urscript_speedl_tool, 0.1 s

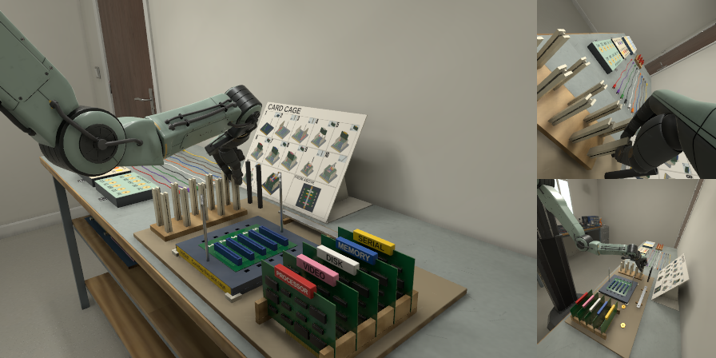R -103 327 1010, 21 93 30, -60 -11 79, 1, tips 19 42 149, 22 71 150, 8 53 89, -14 48 79. Base. Camera 447, -1 32 95, 100 4 0

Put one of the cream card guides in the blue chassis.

speedl(in_tool([0.000, 0.000, 0.000, 0.00, 0.00, 0.00]), a=5)
rq_move(254)
set_thumb([0.000, 0.000, 0.000])
set_index([0.000, 0.000, 0.000])
set_middle([0.000, 0.005, -0.009])
set_ring([0.000, 0.000, -0.010])
set_base([0.000, 0.000, 0.00])
